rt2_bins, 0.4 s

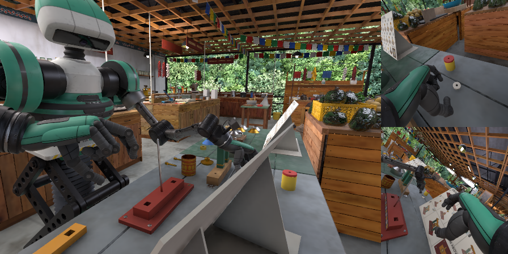R 460 -240 197, 37 45 -81, 52 62 59, 56, tips 15 12 124, 24 82 125, 6 83 125, -10 40 66, -21 39 60. L 659 157 54, 39 -18 -91, -57 -82 -8, 28, tips 16 -17 106, 16 -77 108, 7 -44 74, -10 -40 66, -22 -39 60. Base. Camera 730 -495 336, -41 89 -19, 91 42 1

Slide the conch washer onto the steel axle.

0 128 128 128 128 128 128 105 128 128 128 128 128 128 128 128 128 128 128 128 128 128 128 137 136 120 114 127 138 181 128 128 128 128 128 128 128 128 128 128 128 128 128 128 128 128 128 128
